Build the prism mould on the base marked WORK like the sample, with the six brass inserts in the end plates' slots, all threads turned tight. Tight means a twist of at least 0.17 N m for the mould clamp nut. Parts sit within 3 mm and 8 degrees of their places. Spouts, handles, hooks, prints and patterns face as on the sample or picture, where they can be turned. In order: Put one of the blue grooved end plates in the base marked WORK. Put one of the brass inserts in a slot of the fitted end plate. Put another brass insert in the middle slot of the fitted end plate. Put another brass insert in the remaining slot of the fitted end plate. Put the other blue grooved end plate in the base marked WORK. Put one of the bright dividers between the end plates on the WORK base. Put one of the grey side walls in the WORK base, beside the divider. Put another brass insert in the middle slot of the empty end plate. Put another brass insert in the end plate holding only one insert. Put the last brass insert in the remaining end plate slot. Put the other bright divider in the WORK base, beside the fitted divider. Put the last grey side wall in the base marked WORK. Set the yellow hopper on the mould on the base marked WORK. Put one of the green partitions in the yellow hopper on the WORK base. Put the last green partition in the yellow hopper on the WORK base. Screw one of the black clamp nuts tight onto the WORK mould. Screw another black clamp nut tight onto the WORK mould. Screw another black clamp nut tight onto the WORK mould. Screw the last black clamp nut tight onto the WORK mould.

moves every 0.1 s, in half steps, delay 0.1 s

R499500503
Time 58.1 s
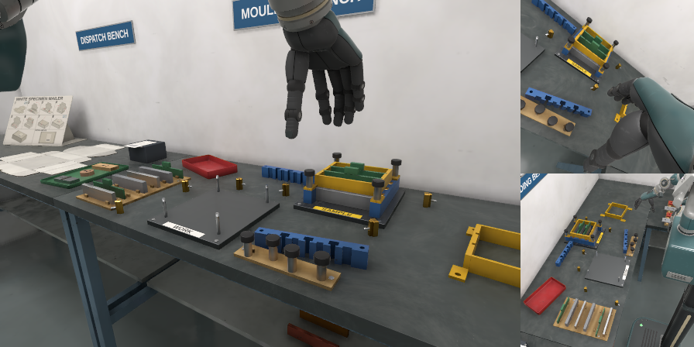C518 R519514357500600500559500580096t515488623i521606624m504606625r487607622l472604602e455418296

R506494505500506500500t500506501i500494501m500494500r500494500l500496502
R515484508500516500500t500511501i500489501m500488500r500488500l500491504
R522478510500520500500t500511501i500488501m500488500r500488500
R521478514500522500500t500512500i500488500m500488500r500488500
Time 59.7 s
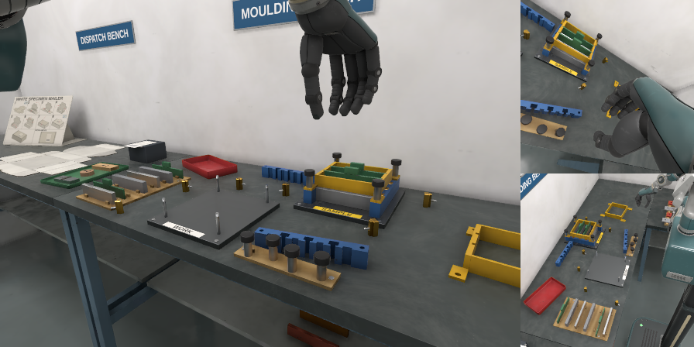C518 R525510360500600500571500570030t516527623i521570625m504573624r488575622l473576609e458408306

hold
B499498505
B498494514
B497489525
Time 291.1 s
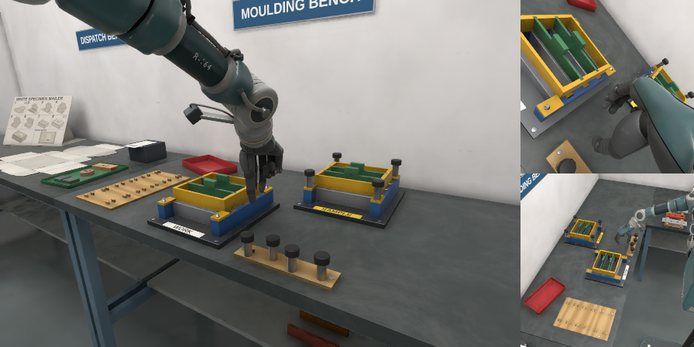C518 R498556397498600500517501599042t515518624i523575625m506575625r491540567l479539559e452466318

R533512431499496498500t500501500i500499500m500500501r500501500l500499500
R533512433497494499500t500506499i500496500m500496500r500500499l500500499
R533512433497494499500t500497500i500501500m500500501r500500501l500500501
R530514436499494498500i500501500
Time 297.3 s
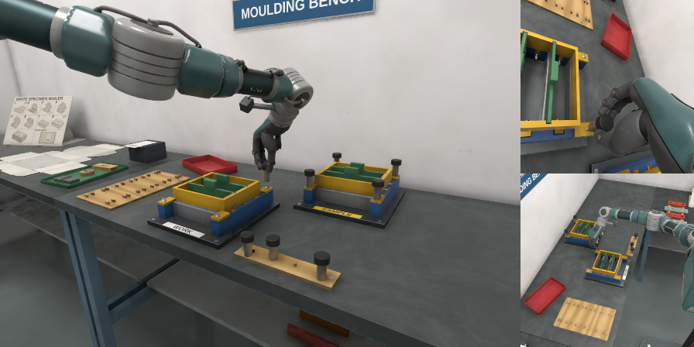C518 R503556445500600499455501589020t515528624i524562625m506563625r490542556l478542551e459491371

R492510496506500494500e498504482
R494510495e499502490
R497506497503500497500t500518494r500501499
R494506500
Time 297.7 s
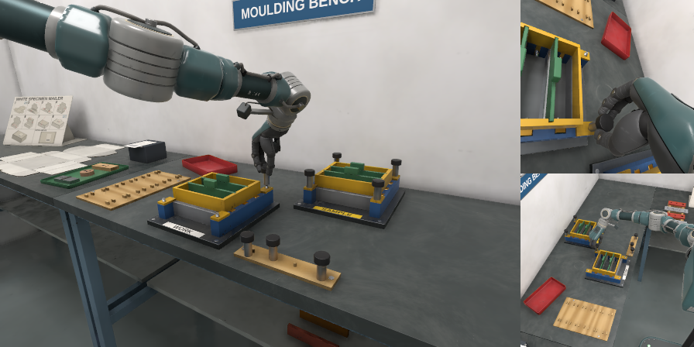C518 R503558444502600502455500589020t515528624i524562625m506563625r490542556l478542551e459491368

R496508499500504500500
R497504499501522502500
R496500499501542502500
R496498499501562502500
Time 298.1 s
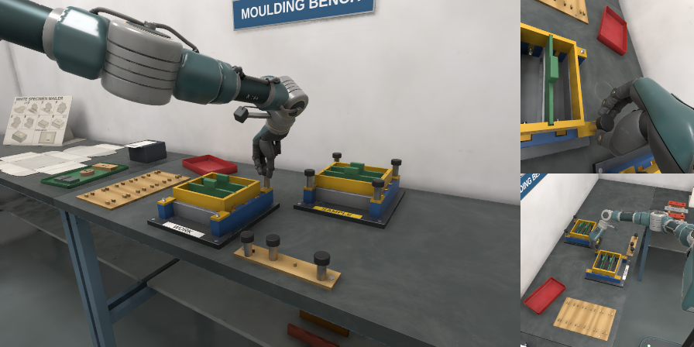C518 R503559445502600502465499593020t514528624i524562625m506563625r490543556l478542551e459492366

R497498499501574502500
R497498499501574502500
R497498499501568502500e506474467
R496498499501566502500t503518495
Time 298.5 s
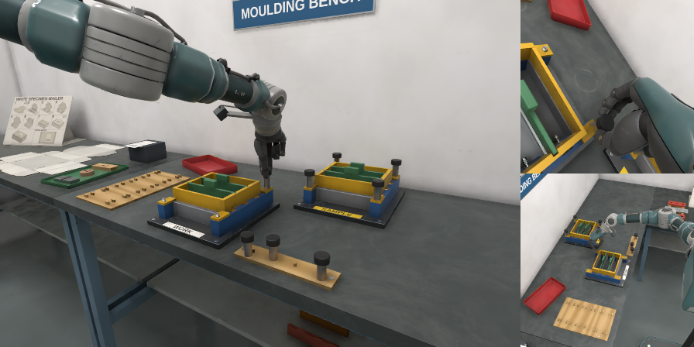C518 R503560445502600500520499598020t513528623i524562625m506564625r490543556l478542551e460489352

R495498497501564502500e497502484
R495498497501564502500e489526491
R496498499501564502500e485540500
R496498499501560502500t503517495i498491497m500488495
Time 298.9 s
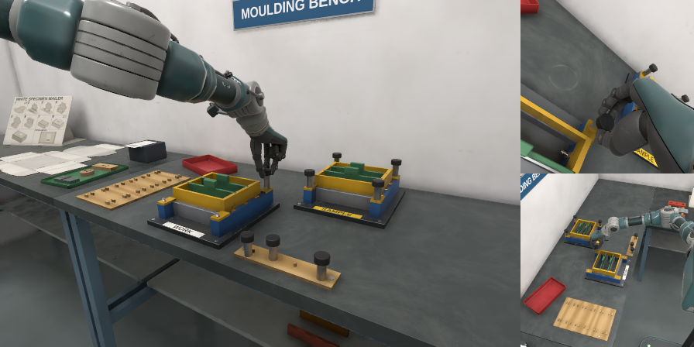C518 R503560445501600501562499579020t514529624i524562625m506564625r490543556l478542551e458492350

R497498499500548500500
R497498499500528500500
hold
hold
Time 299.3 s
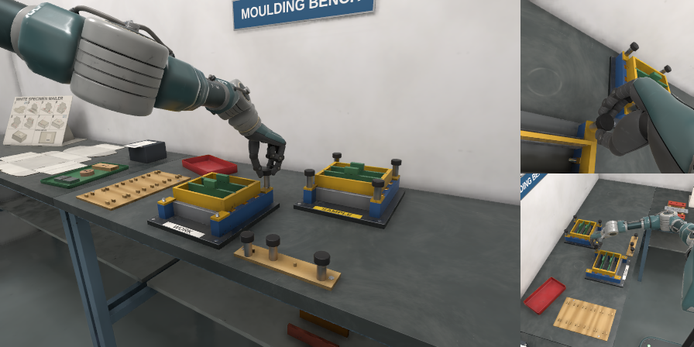C518 R503559445501600501578498563020t514529624i524563625m506564625r490543556l478542551e457494351

R486498488496500501500t503514496i498492498m500490496
R478500477t501506499i499497499m500496499
R490500455t500498500i500499499m500499499
R511502440t499495501i500497499m500497499
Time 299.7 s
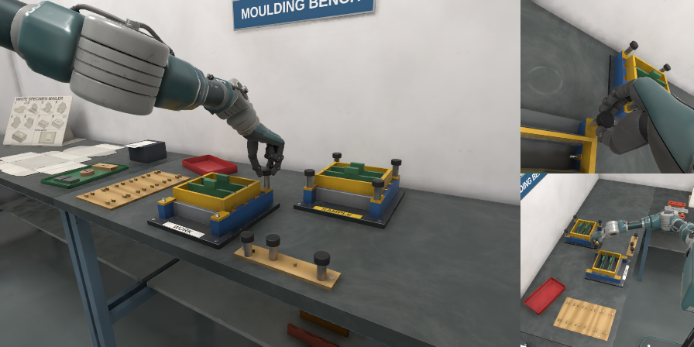C518 R502559444501600501578499563021t515533623i525569626m506570627r490543556l478542551e457494350

R534504475496500501500t499493501i498492498m500496498
R543504531t499495500i497488498m500501500
R504502579t500498500i499498499m500502500r500499501l500499501
R455502583i500502500m500502500r500499502l500500503
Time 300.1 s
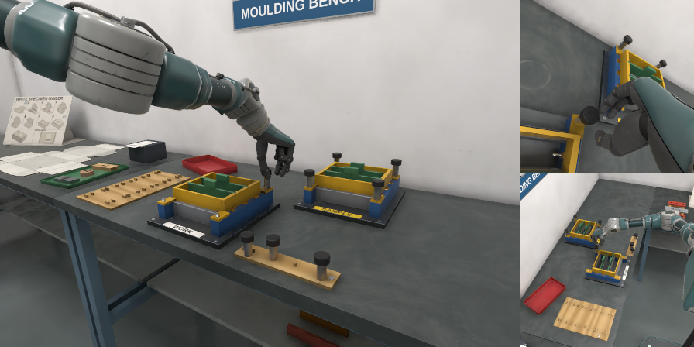C518 R509559442500600500578500563025t514526624i524566625m506567625r490543556l478542551e457494350

R420498538t504501501r500498506l501498505
R415498495t514508501
R472500456r500499504
R527500445t501501500r500500504l500499502
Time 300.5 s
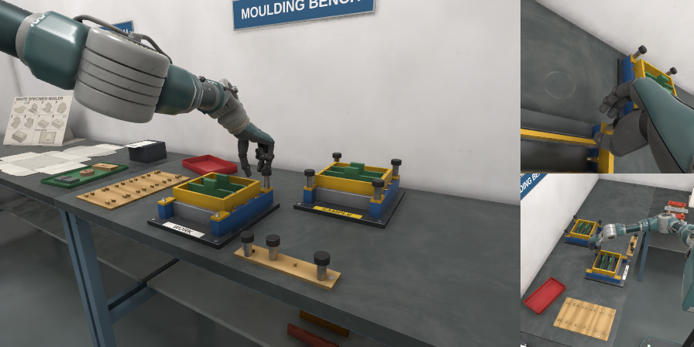C518 R495560447501600499578500563028t516525624i524568625m506568625r490540562l479540556e456496352

R548500439r500500502l500500502
R557502428r500500502l500500502
R555504468m497488497r500500501
R547504523i497489499m499493498
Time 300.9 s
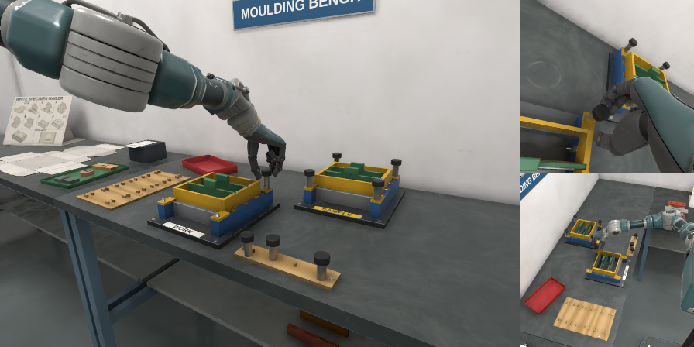C518 R504559438501600500577500563033t515525624i526576626m506571626r490540564l478539558e457493346

R501498577m500499500r500500501
R451498584i500499500r500500501l501500501e496520562
R418498540i500501500
R415498495t513508500
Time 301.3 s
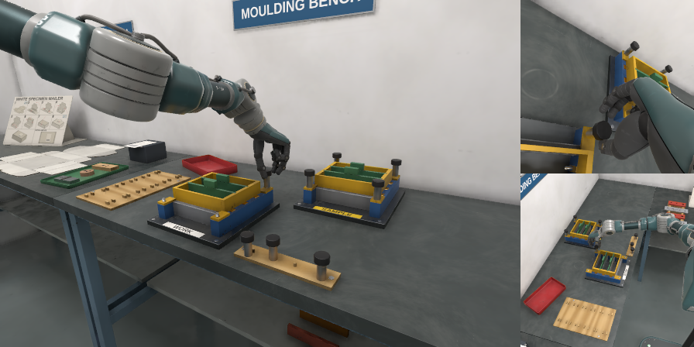C518 R503560449500600499578501563035t507518624i524567625m506568625r490540565l479539559e457496356

R471502455
R527498445t501501500
R548500439
R559500429
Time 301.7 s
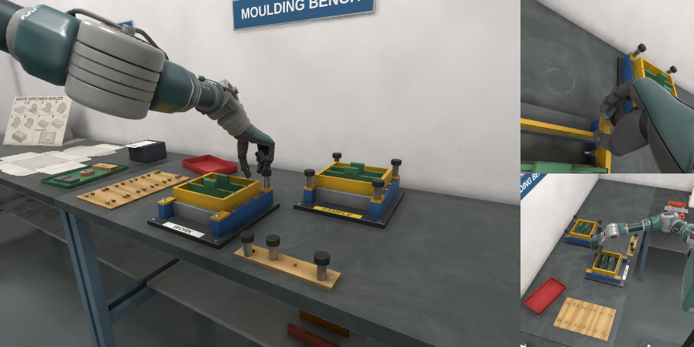C518 R498559445500600501576499565033t516525624i524569625m510579627r490540566l479539559e457494349

R560504464t499500500m497488497
R549504522i497489499m499492498
R501498577m500499500
R452498586i500499500e497520564
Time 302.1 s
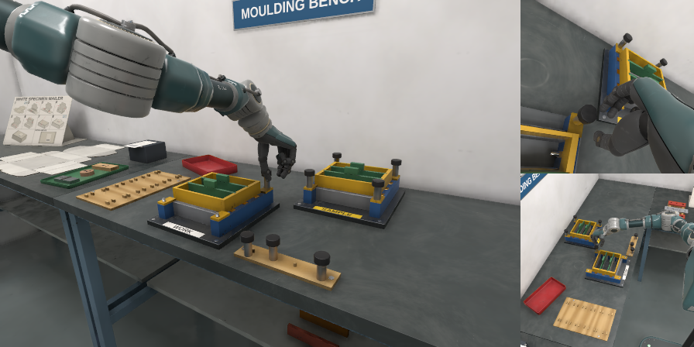C518 R509560441500600500578500563027t515525624i524568625m506567625r490540566l479539559e457494350

R418498540
R415498495t513508500
R473500454
R528498447t501501500
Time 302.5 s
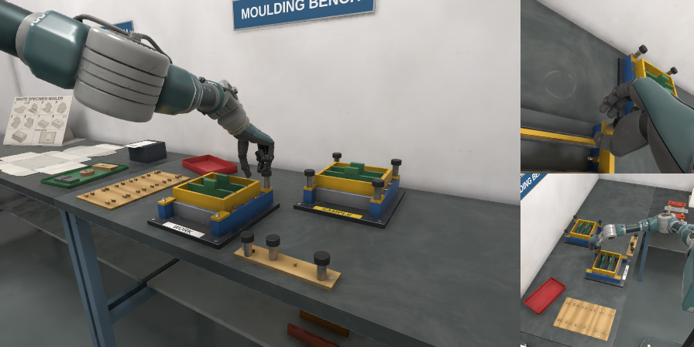C518 R495560448501600499577500563028t515525624i524568625m506568625r490540566l479539559e456497354

R548500439
R557500428
R558504465t499500500m497488497
R549504522i497489499m499492498
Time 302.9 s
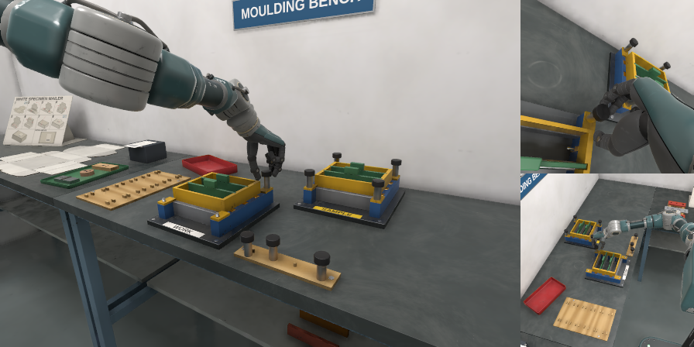C518 R504560439501600500577500564034t516525624i526577626m507571626r490540566l479539559e457493347

R501498577m500499499
R452498586m500501500
R418498540e497510509
R415498495t512508501i500501500e500496466
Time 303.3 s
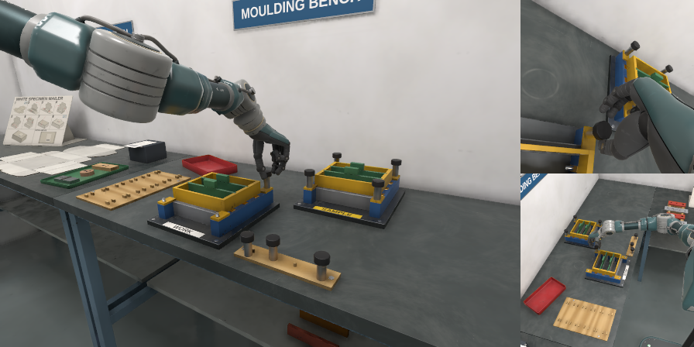C518 R500560450500600499578500563031t511521624i524568625m506568625r490540566l479539559e456497356

R474502456
R528500447t501501500
R548498439
R557500428
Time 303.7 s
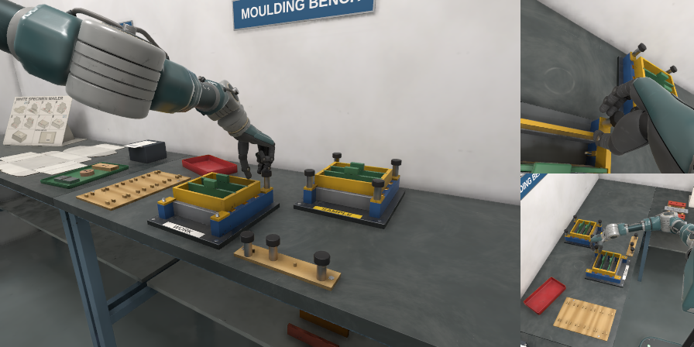C518 R497560446500600501576499565031t516526625i524569625m509575626r490540566l479539559e457495351

R557504468m497487498
R548504525i497488499m499492499
R501498577i499495499m500499500
R451498584i500499500
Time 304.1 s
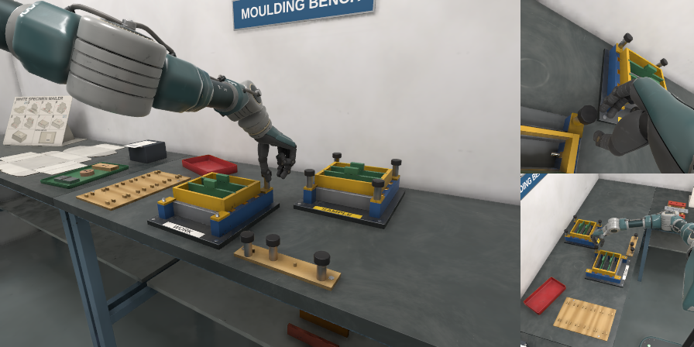C518 R508561444500600499578500563027t513525624i523568625m506567625r490540566l479539559e457496354

R418498540
R413498496t514507501e498496467
R470500459
R528500447t501501500
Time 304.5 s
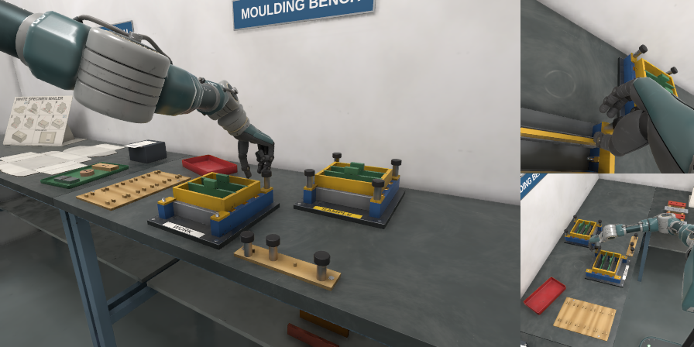C518 R495560447501600499577500563028t516525625i524568626m507568625r490540566l479539559e457496352

R548500439
R559500427
R575502460
R581504504m493489498
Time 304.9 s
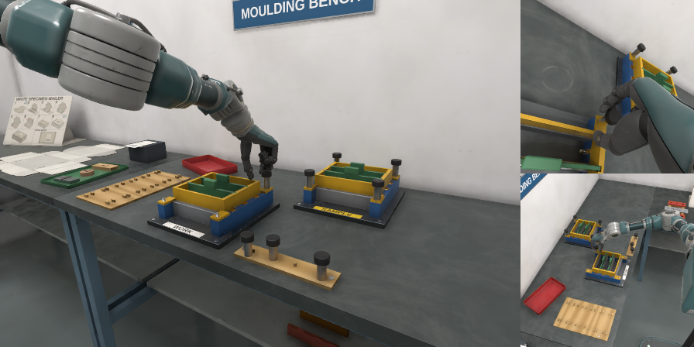C518 R499560443499600502575499566034t516525625i525568626m512581628r490540566l479539559e457493348

R535504544m496488497
R456500574m499498499
R415496543m500501500
R409496503
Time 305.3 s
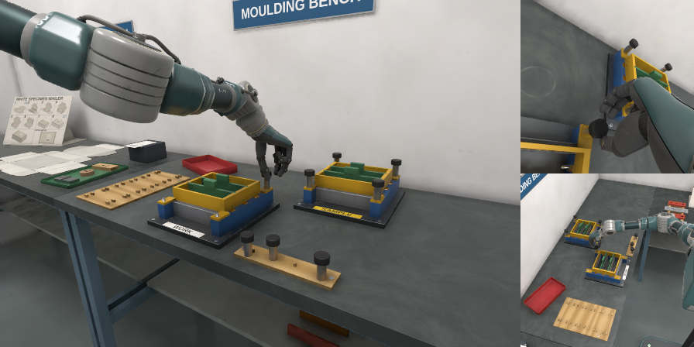C518 R505561447501600498578501562030t501523623i524568626m506567625r490540566l479539559e457496355

R473494475t512504500e503486470
R542494468t503501500
R552496479t500501500
R536498482t498500500
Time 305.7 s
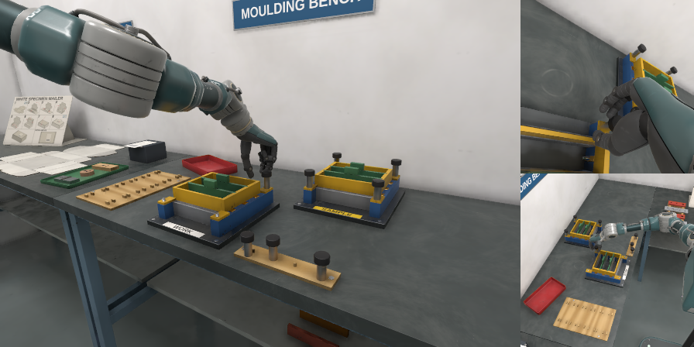C518 R500560447501600500577500564028t517525624i524568626m507569625r490540566l479539559e457495353

hold
hold
hold
hold
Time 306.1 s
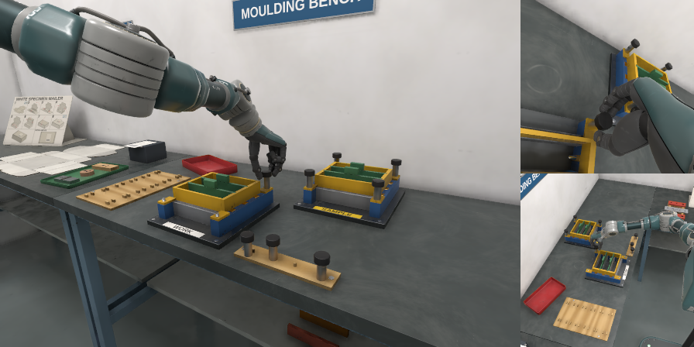C518 R503560444500600499578500563028t515525624i524568626m506569625r490540566l479539559e457495352

R499498503
R497498503
hold
hold
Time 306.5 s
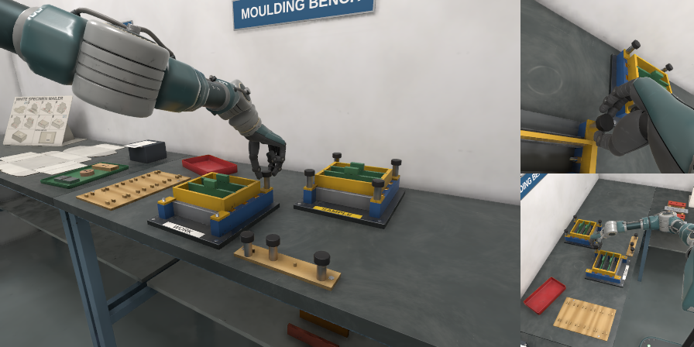C518 R503560445500600499578500563028t515525624i524568626m506569625r490540566l479539559e457495353

hold
Rt500505500i500494500m500495500
hold
Rt500505500i500494500m500495500
Rt500500499i500494500m500500499
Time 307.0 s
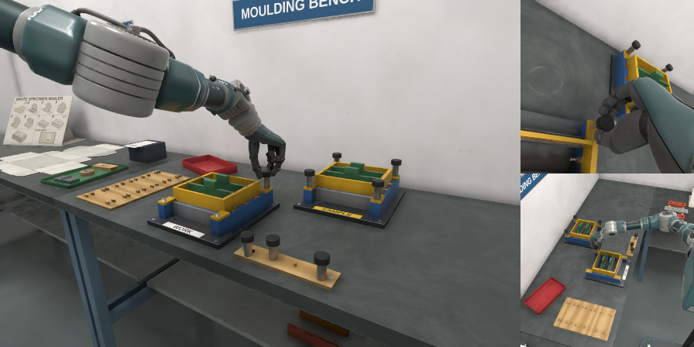C518 R503560445500600499578500563022t515528625i524564626m506566626r490540566l479539559e457495353

Rt501508498i499496499m500496498
Rt502524492i498489496m499488495r500500498l500500498
Rt503531488i497486494m499484494r500500497
Rl500500497
Ri498486495r500500497
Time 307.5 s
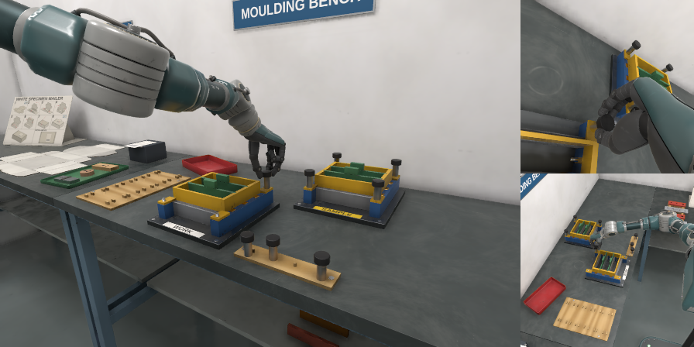C518 R503560445500600499578500563018t515530624i523561625m506565625r490540564l479540558e457495353

Rr500500497l501501498
Rl501501498
Rr500500497l500501498
R498498501500504500500
R498498501500516500500r500501497l500500498
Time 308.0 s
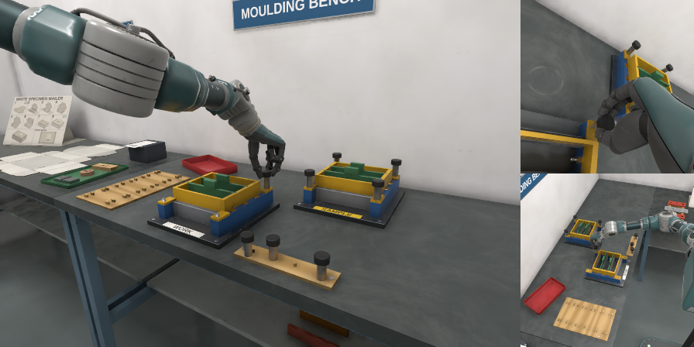C518 R503560445500600499578500563018t515530624i524561625m506565625r490540560l479541554e457495353

R497498499500528500500
R497498499500540500500t504532486i497485493m500483492l500501498
R499498498500546500500t506536484i497483493m499480491r499501499
R499498496500548500500t508539481i496482492m499478490
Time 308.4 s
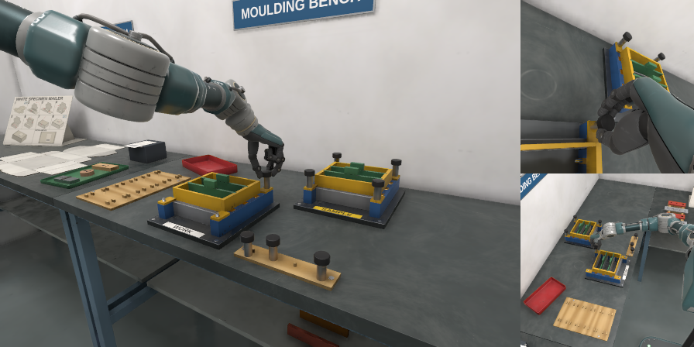C518 R503560446500600500590500544017t511530624i524560625m507566625r490541557l478541552e456498356

R499498496499542498500t511539481r499501499
R499498496499530498500r500501499l500500499
R497498497500488500500
hold
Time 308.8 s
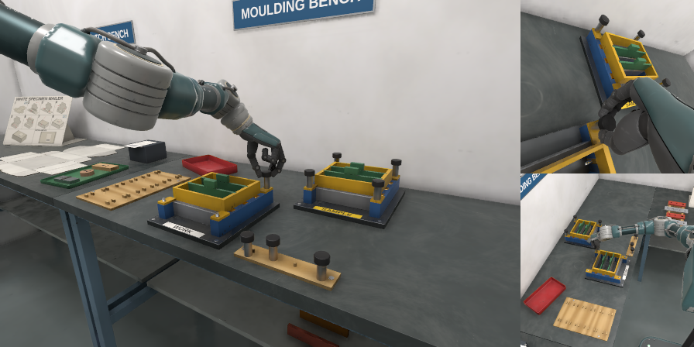C518 R503560446501600500598499522017t509531624i522559625m507566626r490542556l478542551e455500359

Rt513539480m498477489r500501500
hold
hold
R499498496500514500500
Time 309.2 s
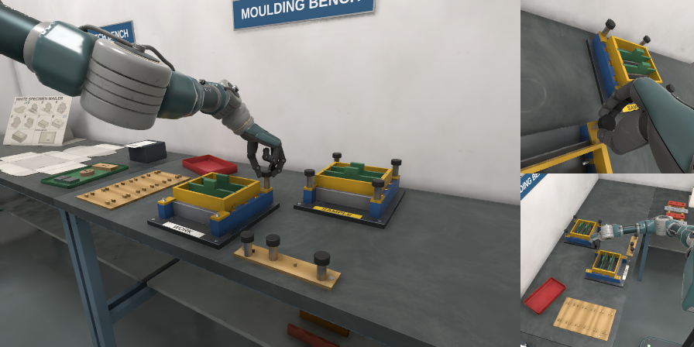C518 R503560446501600500595499531017t512531624i522560625m504566625r490543556l478542551e455499358

R499498496500528500500
R497498497498534501500
R497498497498532501500
R496498495500522500500
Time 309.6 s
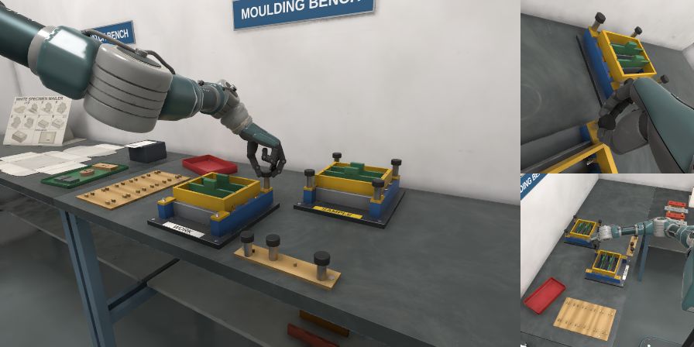C518 R503560446501600500599499516017t512531624i522561625m503565625r490543556l478542551e455501362

R496498495500510500500
hold
hold
R497498499500500500500
hold
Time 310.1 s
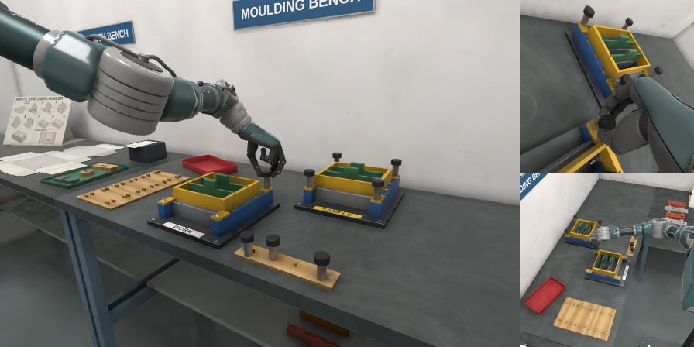C518 R503560446501600500600499507017t512531623i522561625m503566625r490543556l478542551e454502364

hold
hold
R497498499500500500500
hold
hold
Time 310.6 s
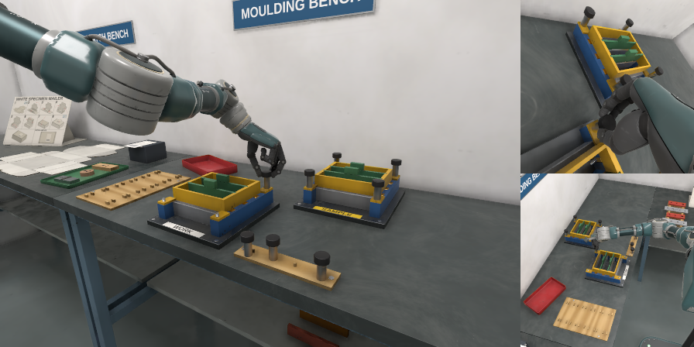C518 R503560446501600501600499508017t512531624i522561625m503565625r490543556l478542551e454502363

hold
R497498499500500500500
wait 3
Rt510532487i499484494m502481491
R497498497500504500500t504513496i500494498m501493497
R495498497498504501500t500499500i500501500m499500500
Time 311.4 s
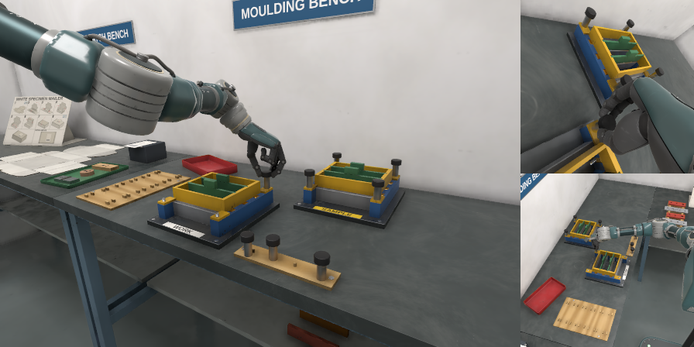C518 R503560446501600501600499509017t512531624i522561625m503565625r490543556l478542551e454502363

R495498497498504501500i499502500m499501500
Rt500499500i499502500m499501500
Rt500498500i499502500m500502500
Rt501494500i499504500m500504500r500499501l500500501
